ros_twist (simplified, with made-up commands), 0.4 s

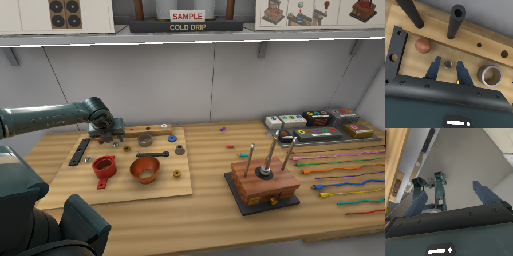R 290 -299 1080, 0 0 -100, 0 -100 0, 110. L 391 624 800, 31 34 -89, 73 -68 -1, 40. Base. Head 35 35. Camera 101 50 1256, 67 46 -58, 57 -82 0

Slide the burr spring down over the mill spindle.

right_twist: {linear: {x: 0.000, y: 0.000, z: 0.000}, angular: {x: 0.00, y: 0.00, z: 0.00}}
right_gripper: {position: 0.110}
left_twist: {linear: {x: 0.000, y: 0.000, z: -0.031}, angular: {x: 0.00, y: 0.00, z: 0.00}}
left_gripper: {position: 0.040}
cmd_vel: {linear: {x: 0.000, y: 0.000}, angular: {z: 0.000}}
head: {pan: 0.00, tilt: 0.00}
